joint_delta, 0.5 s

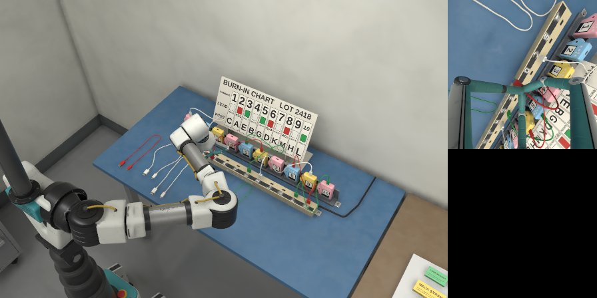R joints 85 49 -90 113 63 -74 68, 660 -181 878, 36 5 -93, 93 -3 36, 0, tips 0 -3 165, 7 3 168, -8 3 167. Torso joints 317. Base. Camera -272 -955 2300, 52 40 -75, 57 -82 -4

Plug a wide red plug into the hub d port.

R394495478497167625619501t500505498i490495493m510496495
